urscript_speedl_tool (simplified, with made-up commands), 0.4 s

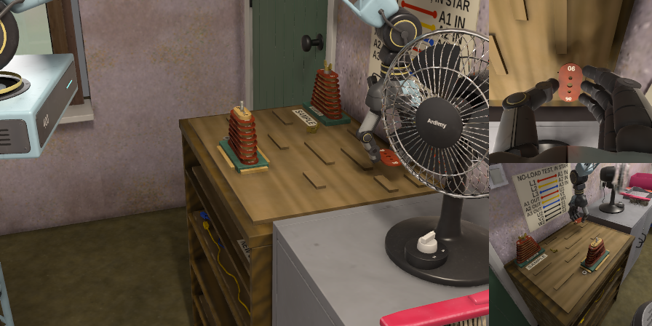R 318 563 1261, 2 100 1, 96 -2 27, 40, tips 0 -34 176, 30 29 178, 0 30 178, -30 29 178. Camera 642, -1 42 91, 100 1 0

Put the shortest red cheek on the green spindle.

speedl(in_tool([0.122, -0.160, -0.107, 0.01, -0.01, -0.03]), a=5)
rq_move(212)
set_thumb([0.000, 0.000, 0.000])
set_index([0.000, 0.000, 0.000])
set_middle([0.000, 0.000, 0.000])
set_ring([0.000, 0.000, 0.000])
